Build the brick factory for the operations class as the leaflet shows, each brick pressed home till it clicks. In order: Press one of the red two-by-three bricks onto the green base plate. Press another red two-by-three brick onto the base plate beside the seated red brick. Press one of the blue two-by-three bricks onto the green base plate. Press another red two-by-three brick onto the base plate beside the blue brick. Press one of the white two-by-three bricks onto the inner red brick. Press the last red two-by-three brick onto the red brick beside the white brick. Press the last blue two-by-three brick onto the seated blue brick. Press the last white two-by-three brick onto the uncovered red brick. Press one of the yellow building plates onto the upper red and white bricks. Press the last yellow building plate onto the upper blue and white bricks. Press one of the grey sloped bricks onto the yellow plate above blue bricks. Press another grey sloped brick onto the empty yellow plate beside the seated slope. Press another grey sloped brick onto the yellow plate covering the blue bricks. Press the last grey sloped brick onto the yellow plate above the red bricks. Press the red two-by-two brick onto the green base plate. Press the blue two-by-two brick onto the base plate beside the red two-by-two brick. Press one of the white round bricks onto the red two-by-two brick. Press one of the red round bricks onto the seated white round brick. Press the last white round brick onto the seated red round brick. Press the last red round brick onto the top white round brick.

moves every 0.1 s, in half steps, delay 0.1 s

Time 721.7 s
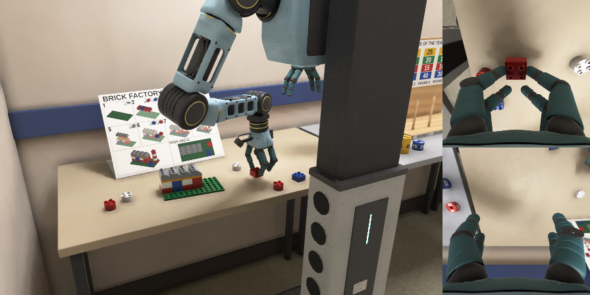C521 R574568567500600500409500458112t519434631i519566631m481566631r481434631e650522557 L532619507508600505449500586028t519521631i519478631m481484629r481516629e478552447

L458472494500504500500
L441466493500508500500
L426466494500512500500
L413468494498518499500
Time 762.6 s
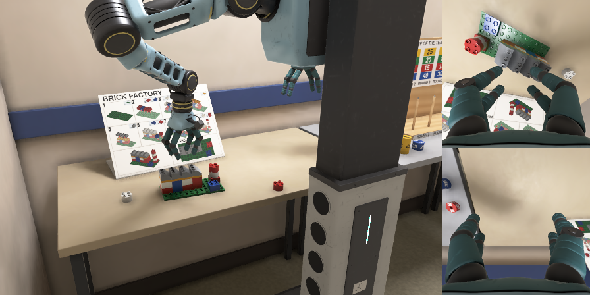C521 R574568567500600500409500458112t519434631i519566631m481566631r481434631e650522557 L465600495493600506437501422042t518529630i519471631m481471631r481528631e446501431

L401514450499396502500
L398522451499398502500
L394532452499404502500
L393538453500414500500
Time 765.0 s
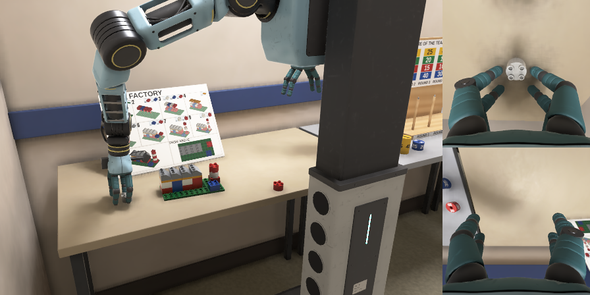C521 R574568567500600500409500458112t519434631i519566631m481566631r481434631e650522557 L424627477492600496543500410042t518529630i519471631m481471631r481528631e449514433

hold
Lt500496500i500504500m500505500r500496500
hold
Lr500496500
Lt500496500i500504500m500505500r500496500
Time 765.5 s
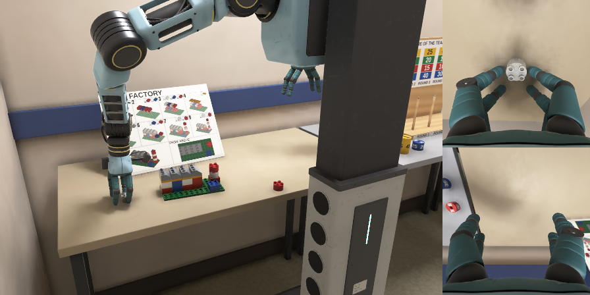C521 R574568567500600500409500458112t519434631i519566631m481566631r481434631e650522557 L424627477492600496543500410035t518526630i519474631m481475631r481525631e449514433

Li500504500r500496500
Lt500496500i500504500
Lt500499500i500502500m500503500r500498500
Lt500497500i500506499m500506499r500494499
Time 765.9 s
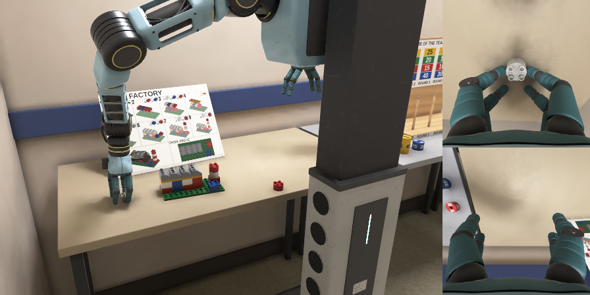C521 R574568567500600500409500458112t519434631i519566631m481566631r481434631e650522557 L424627477492600496543500410030t518523631i519477631m481479631r481521631e449514433

hold
L500496500t500496499i500507498m500505498r500494498
L501490498t500495499m500504499r500496499
L503480499
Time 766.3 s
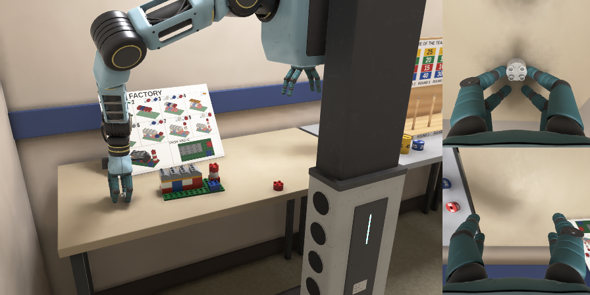C521 R574568567500600500409500458112t519434631i519566631m481566631r481434631e650522557 L424626477492600496543500410028t518522631i519478631m481485630r481516629e449514433

L503472499
L503466499i500507499
L503464499
L503474499
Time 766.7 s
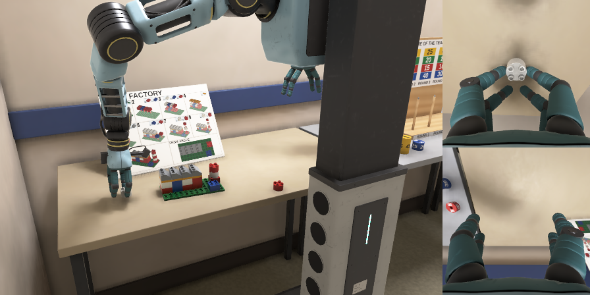C521 R574568567500600500409500458112t519434631i519566631m481566631r481434631e650522557 L424622477491600497543501410028t518522631i519478631m481487629r481514629e448510432

hold
hold
hold
L509488503
L520478509
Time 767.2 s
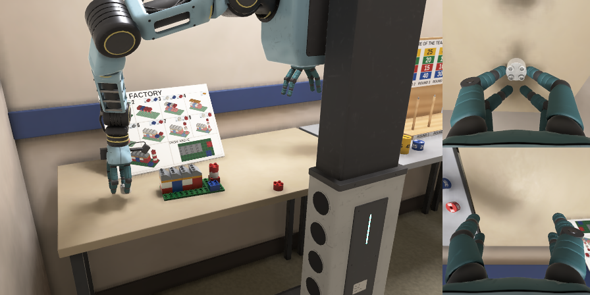C521 R574568567500600500409500458112t519434631i519566631m481566631r481434631e650522557 L424619477492600497543500410028t518522631i519478631m481487629r481514629e448507431

L537464517
L551456525500502500500
L571446534500504500500
L584440539
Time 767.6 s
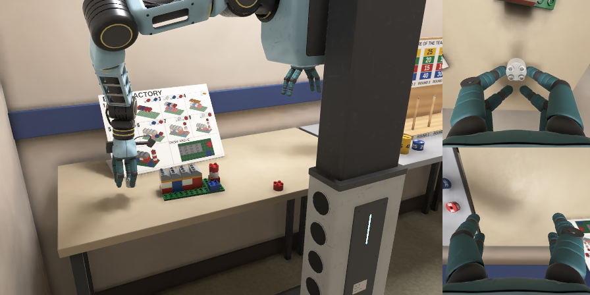C521 R574568567500600500409500458112t519434631i519566631m481566631r481434631e650522557 L429614480491600497543501410028t518522631i519478631m481487629r481514629e447503431

L595438543500506500500
L604440543501508498500
L612448544501510498500
L616456543503512499500
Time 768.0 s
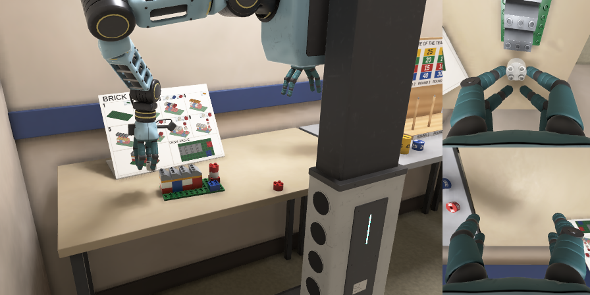C521 R574568567500600500409500458112t519434631i519566631m481566631r481434631e650522557 L445604488491600497540501408028t518522631i519478631m481487629r481514629e446499431

L621470543502512501500
L621480541500510500500e510578520
L619492542501508498500e517594531
L612500542501506498500
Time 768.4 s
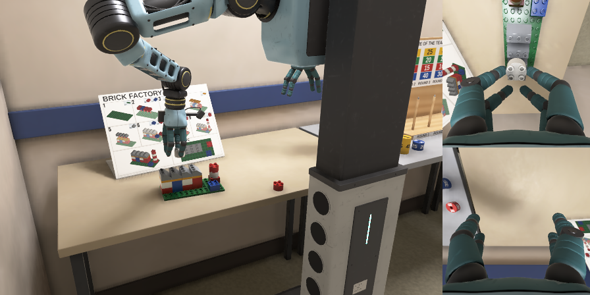C521 R574568567500600500409500458112t519434631i519566631m481566631r481434631e650522557 L466597495491600498533501406028t518522631i519478631m481487629r481514629e447508433

L599512540
L580522531500502500500
L558534522500502500500
L538542513
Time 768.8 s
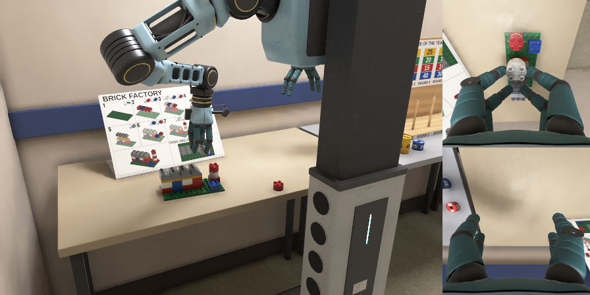C521 R574568567500600500409500458112t519434631i519566631m481566631r481434631e650523557 L484599503491600498531501405028t518522631i519478631m481487629r481514629e452525440

L519542506
L506536500
L501522498
hold
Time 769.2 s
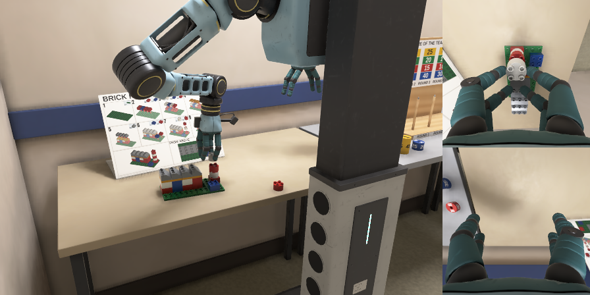C521 R574568567500600500409500458112t519434631i519566631m481566631r481434631e650523557 L489606505491600498530501405028t518522631i519478631m481487629r481514629e456532442

hold
hold
L503502497t500494498i500511497m500503499r500497499
L503504497502502501500t500487495i500521492m500514494r500486494
L503506497t501479491i500532484m500524487r500476487
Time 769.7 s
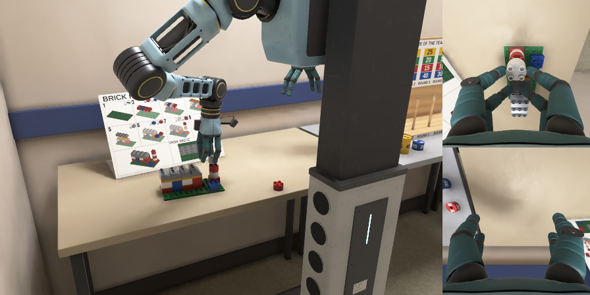C521 R574568567500600500409500458112t519434631i519566631m481566631r481434631e650523557 L489608505491600498530501405027t518522631i519478631m481487629r481514629e456532442

L501506498t501478491i500535482m500523487r500477487
L501506498t500477491i500536481
L501506498
L503506499
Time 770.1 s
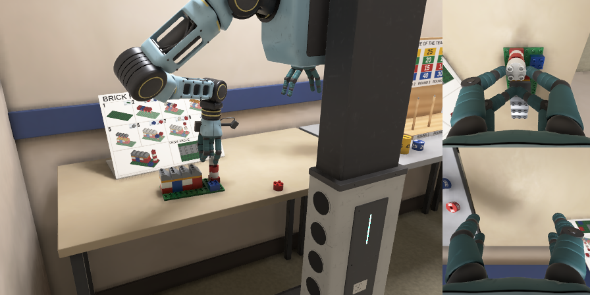C521 R574568567500600500409500458112t519434631i519566631m481566631r481434631e650523557 L489609504491600499529502404025t519520630i519479631m481495626r481506626e456533442

L503506499
L501508498
L501510498
L501514498
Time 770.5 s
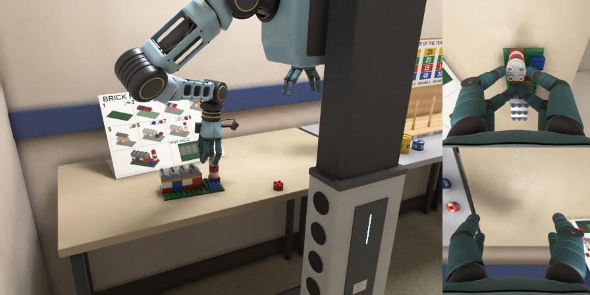C521 R574568567500600500409500458112t519434631i519566631m481566631r481434631e650523557 L489610504491600499529502404025t518520630i519479631m481495626r481506626e457533442

L501518498
L501520498
L501518498
L501518498
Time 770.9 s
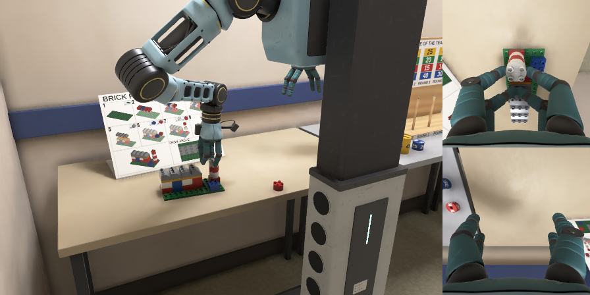C521 R574568567500600500409500458112t519434631i519566631m481566631r481434631e650523557 L489611504491600500529502404025t518520630i519479631m481495626r481506626e457533442

hold
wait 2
L499508497t501482493i500527488m500514492r500486492
L499500497t500494498i500510497m500505497r500495497
L501498498t500501500i500499500m500499500r500501500
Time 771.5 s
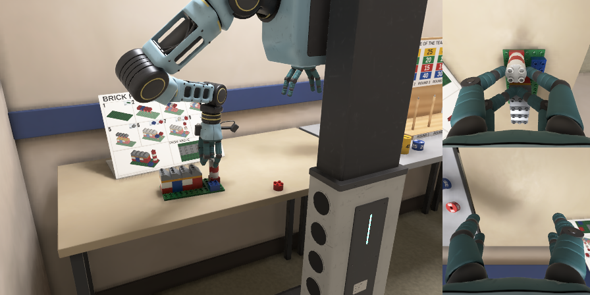C521 R575568567500600500409500458112t519434631i519566631m481566631r481434631e650523557 L489612504492600500529502404025t518520630i519479631m481495626r481506626e457533442

L501496498t500503500i500497500m500497500r500503500
L501494498t500505500i500496500m500495500r500505500
L501490498t500509501i500492500m500484503r500515503
L501480498t500507501i500494500m500483504r500516504
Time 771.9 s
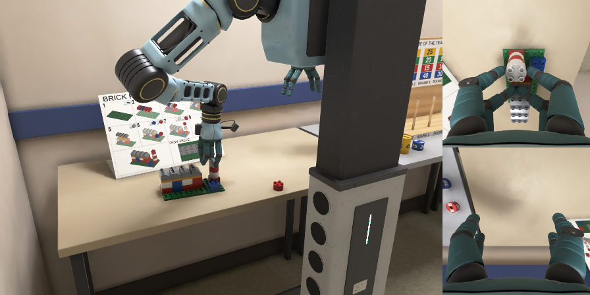C521 R574568567500600500409500458112t519434631i519566631m481566631r481434631e650523557 L489611504491600499529502404032t518524630i519476631m481492626r481509626e457533442

L501470498t501503501i500497501m500484504r500515504
L507458498m500490502r500510502
L518450496i500501500r500506501
L539448490
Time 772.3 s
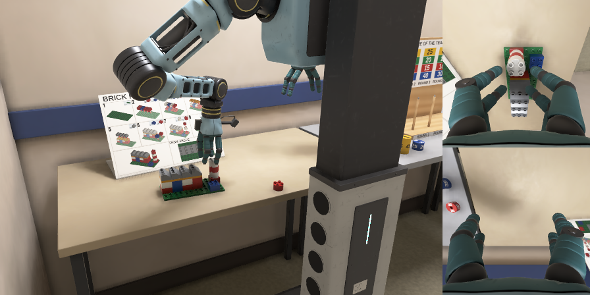C521 R574568567500600500409500458112t519434631i519566631m481566631r481434631e650523557 L490606504491600499529502404043t519530631i519470631m481474631r481525630e456532442

L563452483498498499500
L590466478m500499500
L609482476498498499500m500499500
L618506474498496499500
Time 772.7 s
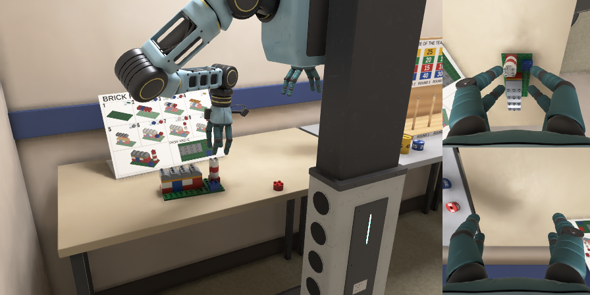C521 R574568567500600500409500458112t519434631i519566631m481566631r481434631e650523557 L499598502491600499530502405042t519529631i519471631m481472631r481528631e458534443

L620526475
L616544476498496499500e572562524
L609556476
L596562479500498500500
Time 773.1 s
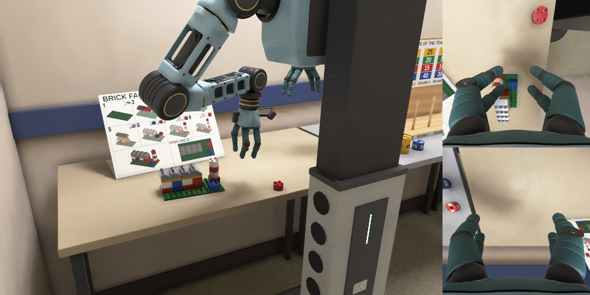C521 R574568567500600500409500458112t519434631i519566631m481566631r481434631e650522557 L523602497491600497532500405042t519529631i519472631m481472631r481528631e473549448

L582564481500498500500
L565560484
L547556486
L528546493
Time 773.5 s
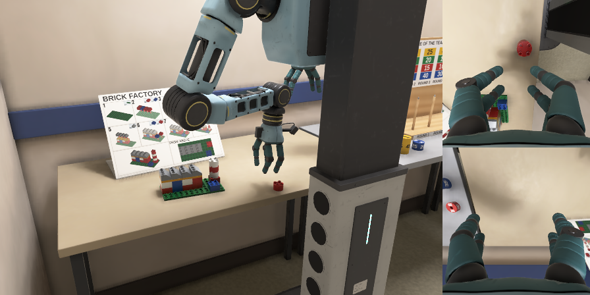C521 R575568567500600500409500458112t519434631i519566631m481566631r481434631e650522557 L536613495490599497533500406042t519529631i519472631m481471631r481528631e481554449

L514536496
L505522497
hold
hold
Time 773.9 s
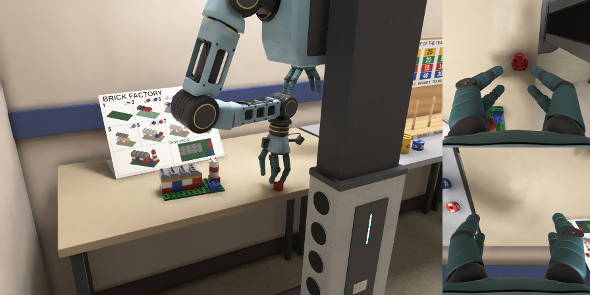C521 R575568567500600500409500458112t519434631i519566631m481566631r481434631e650522557 L540620494491600497533500406042t519529631i519472631m481471631r481528631e485555449

L499500497
hold
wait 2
L500504494501500498500
L502508488
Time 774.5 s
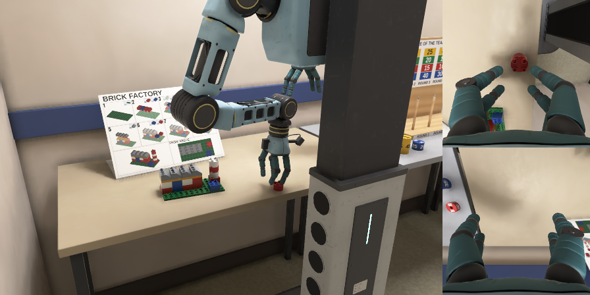C521 R575568567500600500409500458112t519434631i519566631m481566631r481434631e650522557 L540620494491600497533500406042t519529631i519472631m481471631r481528631e485555449

L502512488
L500516494
L499522497
L501528498
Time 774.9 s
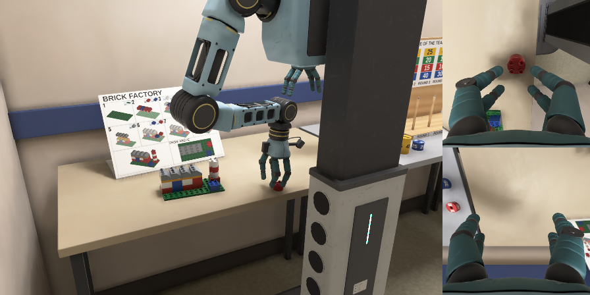C521 R575568567500600500409500458112t519434631i519566631m481566631r481434631e650522557 L540622493492600497533500406042t519529631i519472631m481471631r481528631e485555448

L501524498
L501518498
hold
hold
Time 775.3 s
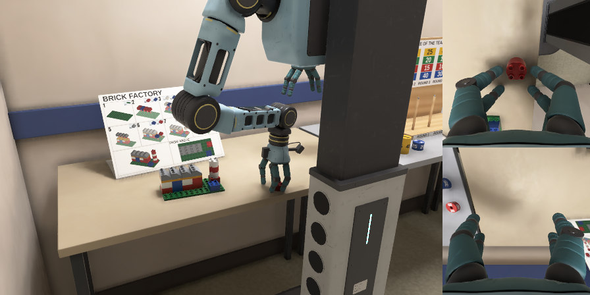C521 R575568567500600500409500458112t519434631i519566631m481566631r481434631e650522557 L540627493492600497533500406042t519529631i519472631m481471631r481528631e485555448

hold
Lt500495500i500505500m500504500r500496500
hold
Lt500495500i500505500m500504500r500496500
Lt500495500i500505500m500504500r500496500
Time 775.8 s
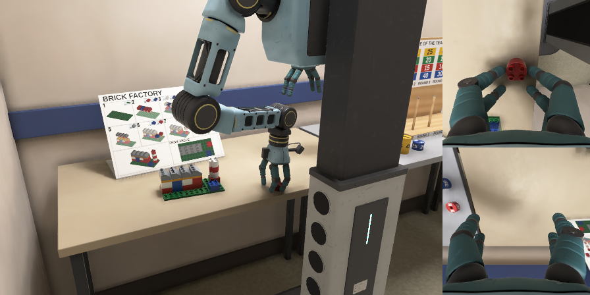C521 R575568567500600500409500458112t519434631i519566631m481566631r481434631e650522557 L540627493492600497533500406034t519525631i519475631m481474631r481525631e486555448

Lm500504500r500496500
Lt500497499i500504499
Lt500496499i500507498m500505499r500495499
L499496497
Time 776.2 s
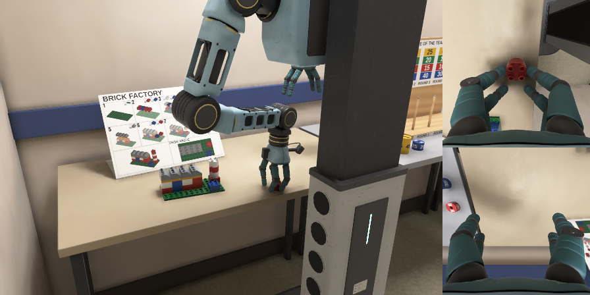C521 R575568567500600500409500458112t519434631i519566631m481566631r481434631e650522557 L540627493492600497533500406029t519522631i519478631m481478631r481521631e486555448

L499490497t500495499i500508498m500505499r500495499
L501482498
L501474498
L501466498e490496505
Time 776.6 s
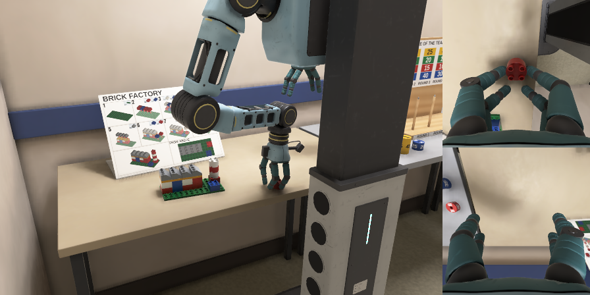C521 R575568567500600500409500458112t519434631i519566631m481566631r481434631e650522557 L540625493492600497533500406028t519522631i519478631m481483630r481517630e485555448

L499464497
hold
L500488500
hold
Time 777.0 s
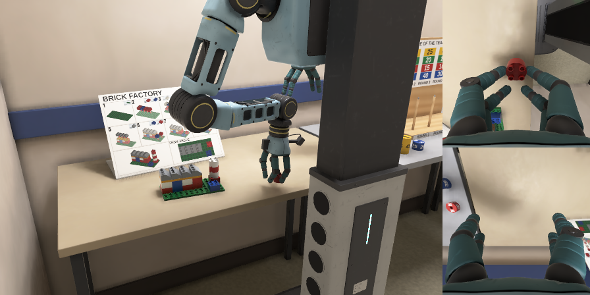C521 R575568567500600500409500458112t519434631i519566631m481566631r481434631e650522557 L540620492492600497533500406028t519522631i519478631m481484630r481516630e484555449

hold
hold
L492490499
L480478502
L466462506
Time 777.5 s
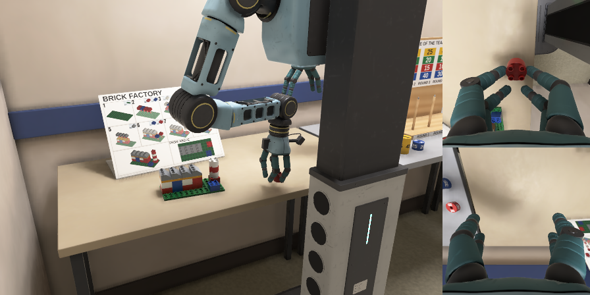C521 R575568567500600500409500458112t519434631i519566631m481566631r481434631e650522557 L540619493492600497533500406028t519522631i519478631m481484630r481516630e484555449

L453452509
L437440512500502500500
L423430514
L413424515
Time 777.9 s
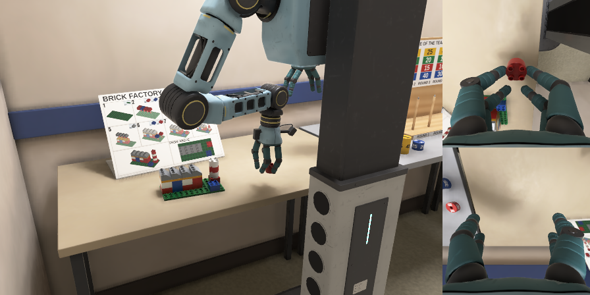C521 R575568567500600500409500458112t519434631i519566631m481566631r481434631e650522557 L532611494492600497533500406028t519522631i519478631m481484630r481516630e477551448

L406424517499502502500
L397432518499502502500
L391444522501502503500
L389466524
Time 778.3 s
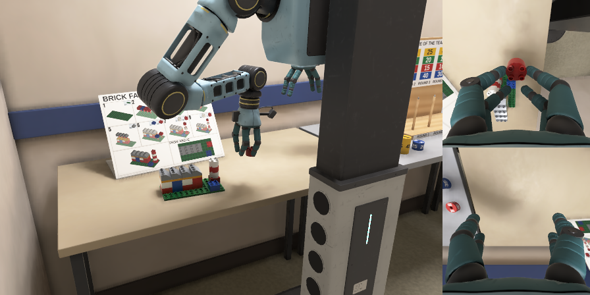C521 R574568567500600500409500458112t519434631i519566631m481566631r481434631e650522557 L516598498492600497532500405028t519522631i519478631m481484630r481516630e466543445

L392486525
L405506525500502500500
L422520520
L445532513
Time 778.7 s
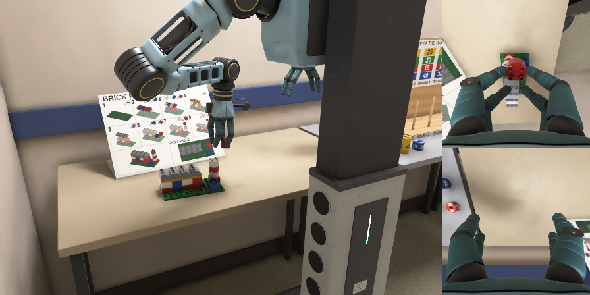C521 R574568567500600500409500458112t519434631i519566631m481566631r481434631e650522557 L497594502492600498531500405027t519522631i519478631m481484630r481516630e456532442

L466540507501500503500
L486540504
L496534501
L501520498
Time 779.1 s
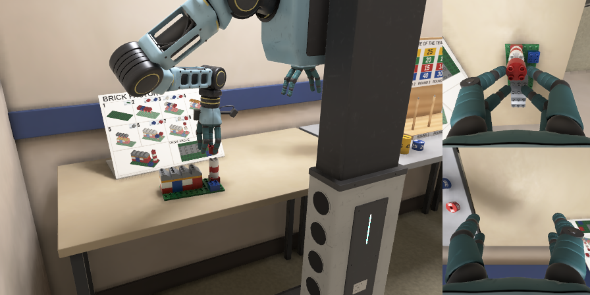C521 R574568567500600500409500458112t519434631i519566631m481566631r481434631e650522557 L489600504492600498530500405027t519522631i519478631m481484630r481516630e455530441

hold
L501502498
hold
hold
L503502499t500489497i500516495m500508497r500492497
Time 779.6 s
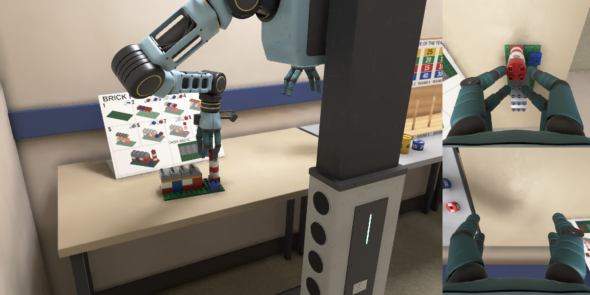C521 R574568567500600500409500458112t519434631i519566631m481566631r481434631e650522557 L489603504491600498530501405027t519522631i519478631m481484630r481516630e456531441

L503504499t500482493i500527489m500520491r500481491
L503506497t500476490i500535483m500526486r500474486
L501506498i500535482m500519489r500481489
L501506498t500476490i500537481m500517490r500483490
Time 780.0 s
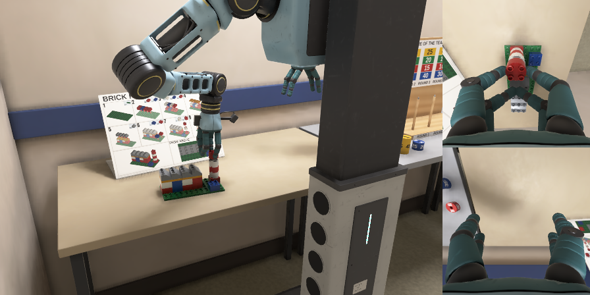C521 R574568567500600500409500458112t519434631i519566631m481566631r481434631e650522557 L489604504491600498530501405025t519520631i519479631m481495625r481505625e456531441

L501506498
L503506499
L503506499
L501508498
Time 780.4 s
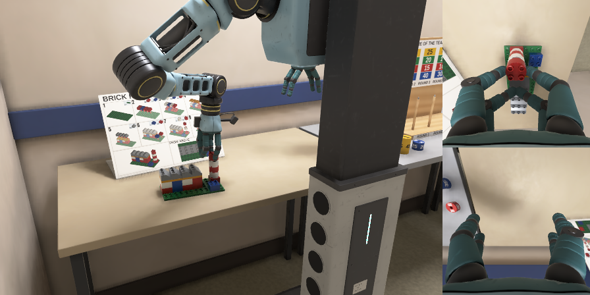C521 R574568567500600500409500458112t519434631i519566631m481566631r481434631e650522557 L489605504491600498530501405025t519520631i519479631m481495625r481505625e456532441

L501510498
L501514498
L501518496
L501520496
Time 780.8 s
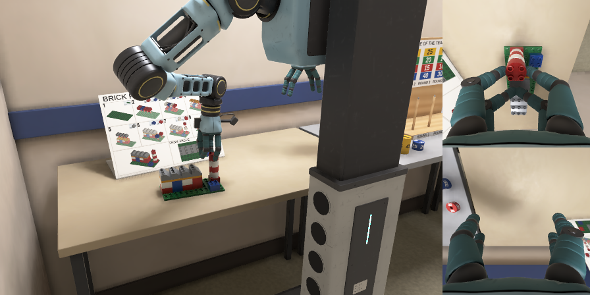C521 R575568567500600500409500458112t519434631i519566631m481566631r481434631e650522557 L489606504492600498530501405025t519520630i519479631m481495625r481505625e456532441

L501520496
hold
hold
hold
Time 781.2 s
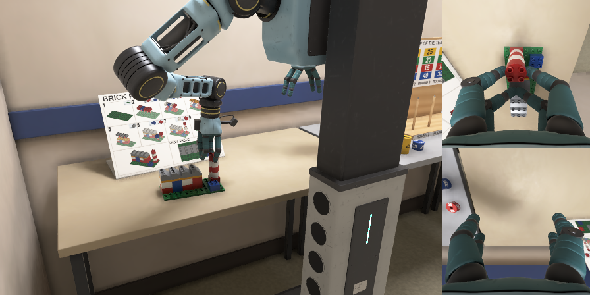C521 R575568567500600500409500458112t519434631i519566631m481566631r481434631e650522557 L489607504492600499530501405024t519520630i519479631m481495625r481505625e456532441

L501508498t500482493i500528488m500513493r500487493
L501500498t500494498i500510497m500504498r500496498
L501498498t500501500i500499500m500499500r500501500e497500508
L501498498t500503500i500497500m500497500r500503500
L503496497t500504500i500495500m500496500r500504500
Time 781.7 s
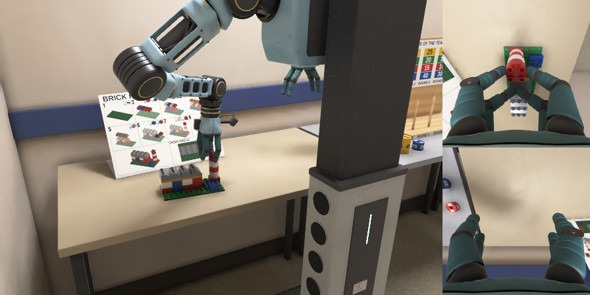C521 R574568567500600500409500458112t519434631i519566631m481566631r481434631e650523557 L489607504492600498530501405028t519522630i519477631m481493626r481507626e456532441

L503490497t500508500i500492500m500485503r500515503
L501478496i500495500m500483504r500517504
L499466497i500497500m500484504r500516504
L496448501500498500500t500513501i500487500m500477503r500523503
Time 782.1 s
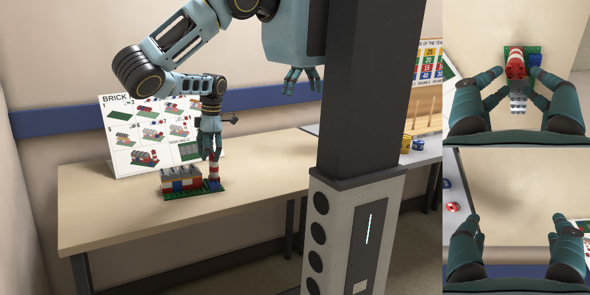C521 R574568567500600500409500458112t519434631i519566631m481566631r481434631e650523557 L489604504491600498530501405042t519529630i519471631m481479629r481521629e456531442

L489430502498496499500t500524501i500476501m500470502r500530502
L475410504499490497500t500524500i500473500m500470500r500530500
L460396506501484496500t500517499
L445390507502474494500
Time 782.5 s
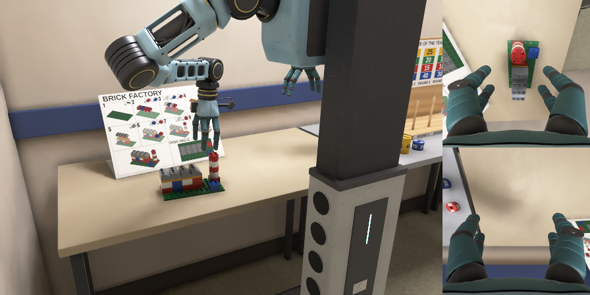C521 R574568567500600500409500458112t519434631i519566631m481566631r481434631e650523557 L486591505492600498534500406089t519553631i519448632m481449632r481551632e452526441

L436388508502468494500r500504500
L430388508502462494500m500498500r500502500
L428392507503462492500
L430398508502466494500
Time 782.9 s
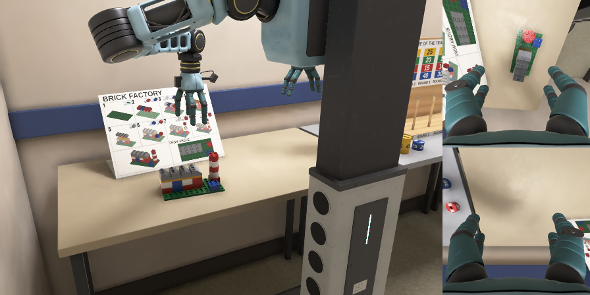C521 R574568567500600500409500458112t519434631i519566631m481566631r481434631e650523557 L475572506496600498552501414100t519558631i519442631m481442631r481558631e447512438

L434408507504474495500
L442422508503482497500
L453436507503488499500
L465450505
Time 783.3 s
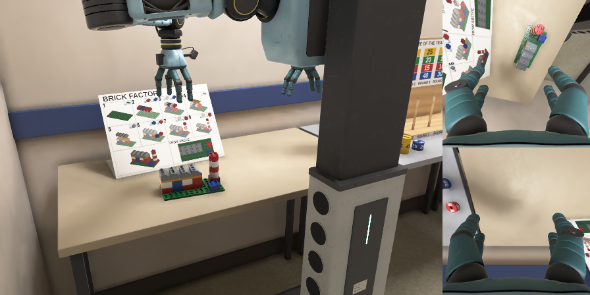C521 R574568567500600500409500458112t519434631i519566631m481566631r481434631e650523557 L464556508500600500564500423100t519558631i519442631m481442631r481558631e445497434

L473464504
L485480501500498500500
hold
hold
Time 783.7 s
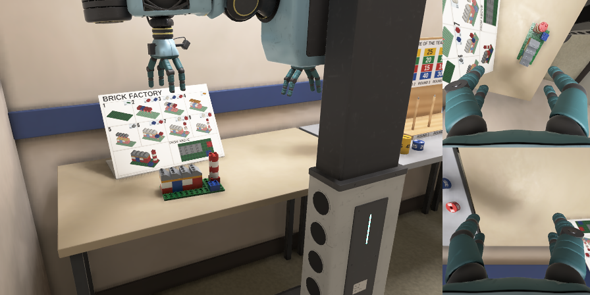C521 R574568567500600500409500458112t519434631i519566631m481566631r481434631e650523557 L459550509500600500566500425100t519558631i519442631m481442631r481558631e445494434

hold
hold
hold
hold
